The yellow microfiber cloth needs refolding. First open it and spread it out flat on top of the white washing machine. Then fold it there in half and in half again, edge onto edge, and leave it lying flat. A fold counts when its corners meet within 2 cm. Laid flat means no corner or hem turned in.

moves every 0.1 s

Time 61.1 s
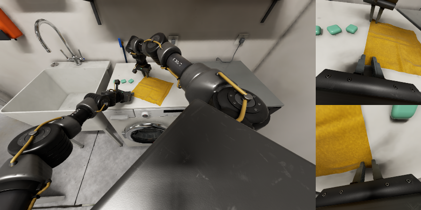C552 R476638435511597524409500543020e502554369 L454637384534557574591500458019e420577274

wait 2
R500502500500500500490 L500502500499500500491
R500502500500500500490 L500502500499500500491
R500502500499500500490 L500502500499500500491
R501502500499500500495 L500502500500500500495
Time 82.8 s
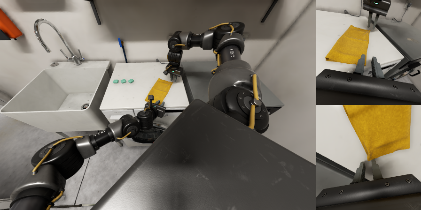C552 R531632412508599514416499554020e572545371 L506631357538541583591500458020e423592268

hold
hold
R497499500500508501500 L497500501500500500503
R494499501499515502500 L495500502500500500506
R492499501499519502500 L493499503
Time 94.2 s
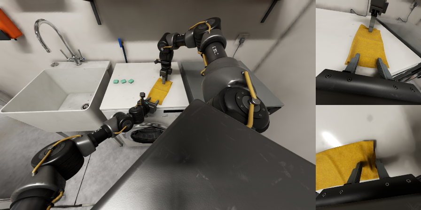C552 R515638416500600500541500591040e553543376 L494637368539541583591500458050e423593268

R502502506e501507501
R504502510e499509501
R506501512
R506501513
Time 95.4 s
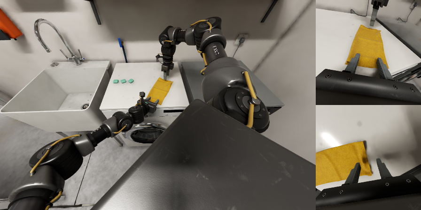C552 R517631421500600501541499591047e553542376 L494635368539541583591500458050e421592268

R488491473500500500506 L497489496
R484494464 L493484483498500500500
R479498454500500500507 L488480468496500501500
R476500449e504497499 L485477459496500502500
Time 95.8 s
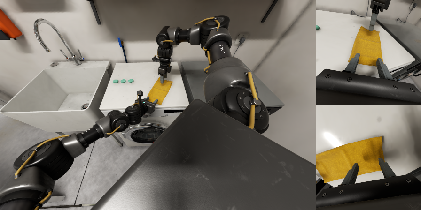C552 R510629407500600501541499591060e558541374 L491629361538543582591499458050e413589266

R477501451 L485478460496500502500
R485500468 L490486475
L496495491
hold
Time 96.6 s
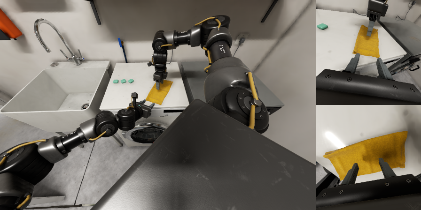C552 R504630394500600501541499591060e558541375 L487623350537548580591500458050e404585262

R499518499 L497492482498500501500
R499517500 L497493482498500501500
R499513500 L497493481498500501500
R499510499 L497493481497500501500
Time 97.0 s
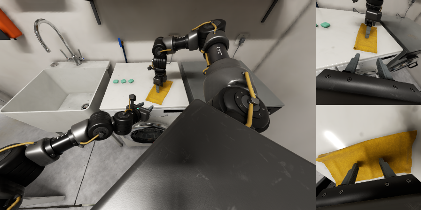C552 R504637393500600501541499591060e557544375 L486620342536550578591500458050e400583261

R500508499 L497492481497500501500
R500508500 L496493482
L496494483498500501500
R500505500500500500490 L496495483497501501500
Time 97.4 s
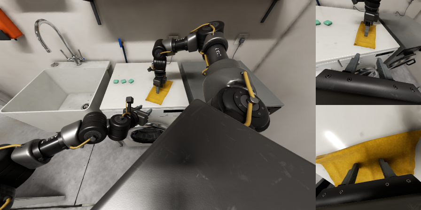C552 R504639394500600500541500591060e556545376 L484617335536553577591500458050e397580260

L496496485497501501500
R501505501500500500490 L496497486497500501500
R501505501500500499492 L496497486
L497497488498500501500
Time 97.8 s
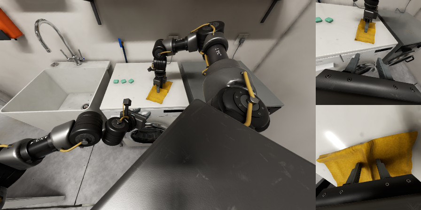C552 R504639394500600500541500591043e556545376 L482615328535556575591500458050e394576260

L498499492498500501500
L500500498
hold
R501505500500500500492
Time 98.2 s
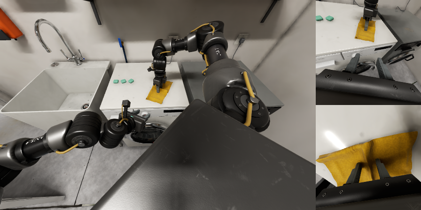C552 R504639394500600500540500591043e556545376 L482615326535558574591500458050e394574260

hold
hold
hold
R501505500500500500490
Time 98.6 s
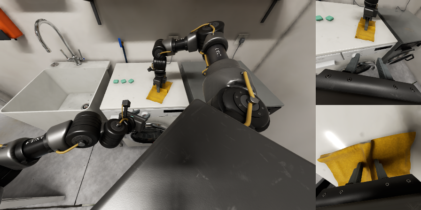C552 R504639394500600500540500591028e556545376 L482615326535558574591500458050e394574260

hold
hold
hold
R501505501500500499492
hold
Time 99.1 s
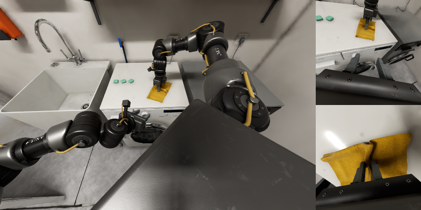C552 R504639394500600500540500591017e556545376 L482615326535558574591500458050e394574260

hold
hold
R501505501500500500491
hold
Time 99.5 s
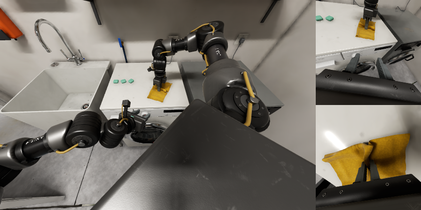C552 R504639394500600500541500591008e556545376 L482615326535558574591500458050e394574260

R501505500
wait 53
L500501501
hold
hold
hold
R501496501
R502486503
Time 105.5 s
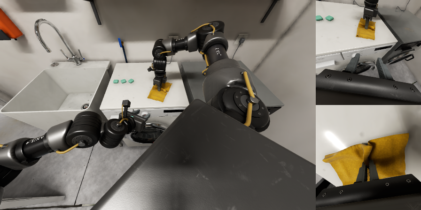C552 R504638393500600500541500591007e556545376 L482615326535558574591500458050e394574260

R504471509504500499495e503484498 L500500501
R507461513507500497500e504478497
R509463517510500496500e499476497
R510472520511500495500e498479497
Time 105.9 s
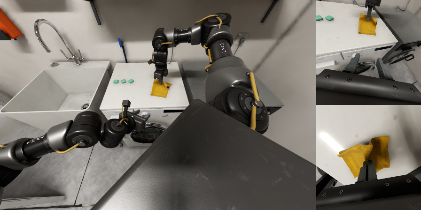C552 R506625398503600509540491591003e558538374 L482615326535558574591500458050e394574260

R510477523511500495500e496484498
R511479524511500494500e498488498
R512482526512500495500e497492499
R513487528512500495500e499494499
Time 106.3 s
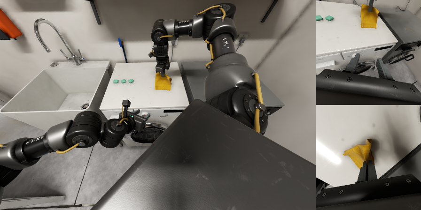C552 R511616408510596524539474588003e558532373 L482615326535558574591500458050e394574259

R514490530511500495500
R513491528511500495500
R508494518
R503497506503500499500
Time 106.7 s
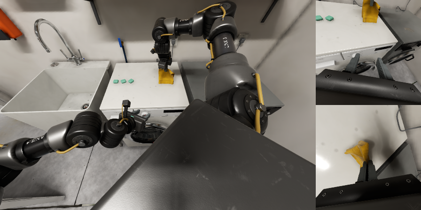C552 R516613419516592537537460584003e557531373 L482615326535558574591500458050e394574259

R500499500
hold
hold
hold
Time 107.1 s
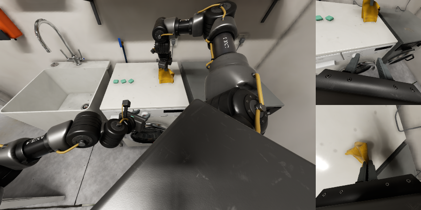C552 R516613419516591537537459583003e558531373 L482615326535558574591500458050e394574260

hold
R499501500
hold
hold
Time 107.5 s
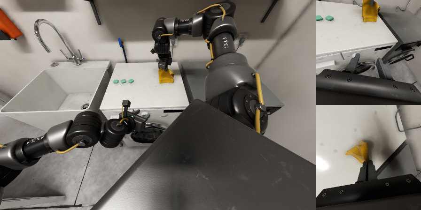C552 R516613419516591537537459584003e557531373 L482615326535558574591500458050e394574260

hold
hold
R500499499
hold
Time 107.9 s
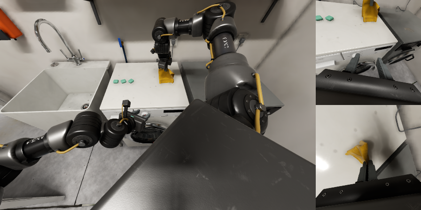C552 R516613419516591537537459584003e557531373 L482615326535558574591500458050e394574260

hold
hold
hold
hold
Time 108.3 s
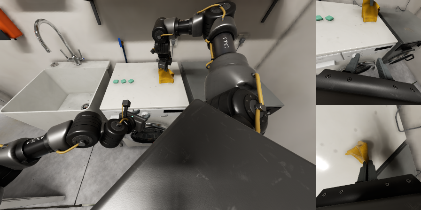C552 R516613419516591537537459584003e557531373 L482615326535558574591500458050e394574260

hold
hold
hold
hold
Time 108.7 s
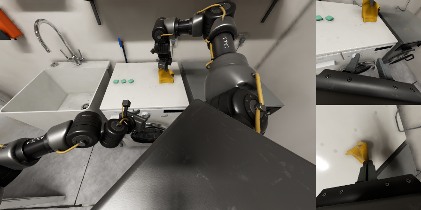C552 R516613419516591537537459584003e557531373 L482615326535558574591500458050e394574260

hold
hold
hold
R502495503
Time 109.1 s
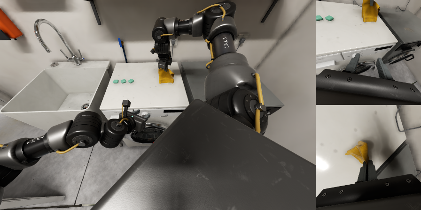C552 R516613419516591537537459584003e557531373 L482615326535558574591500458050e394574260

R503490506499500500500
R504487508498500501500
R503488508498500501500
R501493503
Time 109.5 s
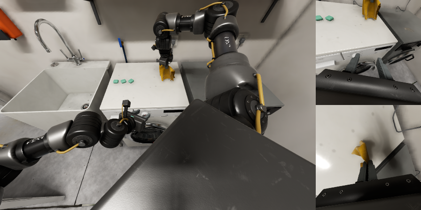C552 R517609422515592535537462585003e558530373 L482615326535558574591500458050e394574260

R499498497
R497502492499500500500
R496504490498500501500
R495506489498500501500
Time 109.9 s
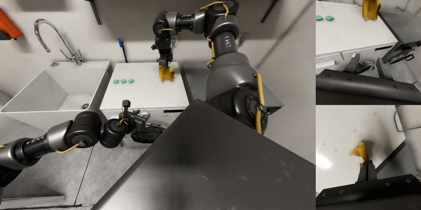C552 R516609420515593534538463585003e558530373 L482615326535558574591500458050e394574260

R495506488497500501500
R494505487496500502500
R494505487494500502500
R494506486493500503500
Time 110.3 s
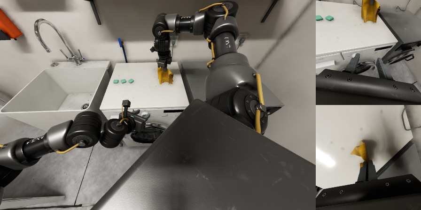C552 R514612415512595528538469587003e558531373 L482615326535558574591500458050e394574260

R494507487494500503500
R496504492496500502500
hold
hold
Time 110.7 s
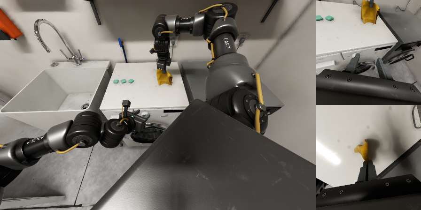C552 R512613411510597522539476589003e558532373 L482615326535558574591500458050e394574260

R500500499
hold
R500498498499500500500e500495499
R497492494494500503500e501488497
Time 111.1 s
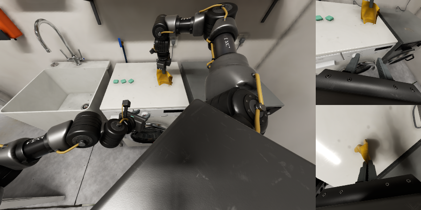C552 R512613411510597522539476589003e558531373 L482615326535558574591500458050e394575259

R494486488489500505500e501488497
R491489480486500506500e501493498
R488495474484500507500e502498499
R486499471482500507500
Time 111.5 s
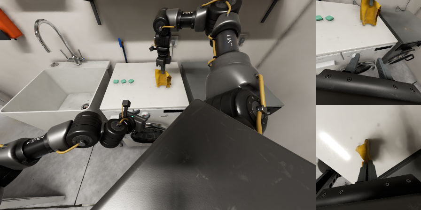C552 R509609404502600504540496591003e559528372 L482615326535558574591500458050e394574260

R487500473483500507500e500501500
R491501480485500506500e499499500
R497502491489500505500e499499500
R504505507493500503500
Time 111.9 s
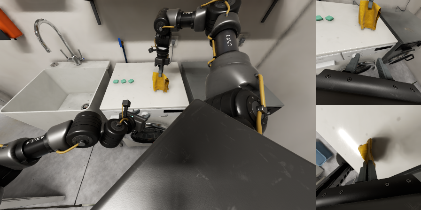C552 R505610396493598484540518590003e558528372 L482615326535558574591500458050e394574260

R509509519
R510510524
R510509523
R510509521
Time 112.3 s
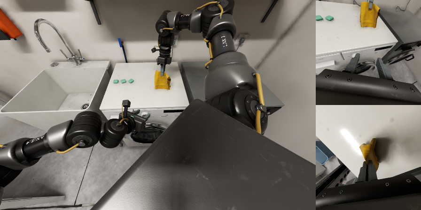C552 R509614404492598481540521589003e555530373 L482615326535558574591500458050e394574259

R509507518
R505504511
R502501504
R500500500
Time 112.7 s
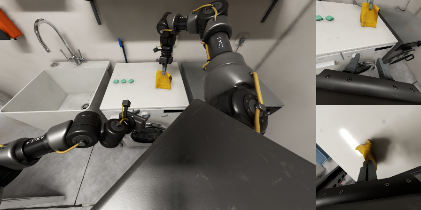C552 R511616409492598481540521589003e552531374 L482615326535558574591500458050e394574259

hold
hold
hold
hold
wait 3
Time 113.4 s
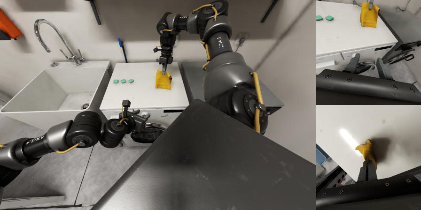C552 R511616409492598481540520590003e552531374 L482615326535558574591500458050e394574260

hold
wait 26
R504503508501500500500
R508507517503500499500
R509509522504500499500
